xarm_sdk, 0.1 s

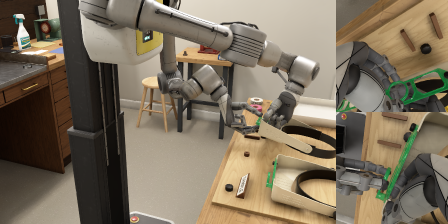R 511 43 972, -45 -81 -37, 3 40 -91, 0, tips 18 40 122, 19 64 124, 7 48 70, -11 46 62. L 484 77 969, 99 1 -12, 11 24 96, 28, tips 15 -27 134, 27 -72 135, 7 -69 135, -11 -47 60. Base. Camera 571 -1009 1466, -33 85 -40, 93 36 0
right.set_servo_cartesian([510.6, 42.8, 972.2, -112.1, -9.1, 154.6])
right.set_gripper_position(0)
right.move_thumb(17.9, 40.0, 121.9)
right.move_index(18.6, 63.7, 123.6)
right.move_middle(7.3, 47.6, 70.1)
right.move_ring(-11.4, 45.7, 62.3)
left.set_servo_cartesian([483.8, 77.5, 968.7, 97.1, 13.7, 92.2])
left.set_gripper_position(227)
left.move_thumb(14.7, -26.8, 133.6)
left.move_index(27.2, -72.3, 134.7)
left.move_middle(7.1, -69.1, 134.8)
left.move_ring(-10.7, -46.9, 60.2)
base.move(0.0, 0.0, 0.0)

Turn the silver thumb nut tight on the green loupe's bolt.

right.set_servo_cartesian([510.3, 41.7, 972.5, -112.1, -9.1, 154.6])
right.move_thumb(17.0, 43.0, 120.9)
right.move_index(19.7, 56.9, 120.8)
right.move_middle(7.3, 47.6, 70.9)
right.move_ring(-11.4, 45.7, 62.2)
left.set_servo_cartesian([484.2, 77.2, 968.9, 96.8, 11.5, 92.2])
left.set_gripper_position(103)
left.move_thumb(12.7, -68.9, 115.6)
left.move_index(22.0, -48.1, 125.6)
left.move_middle(6.5, -54.1, 128.9)
base.move(0.0, -0.1, 0.0)
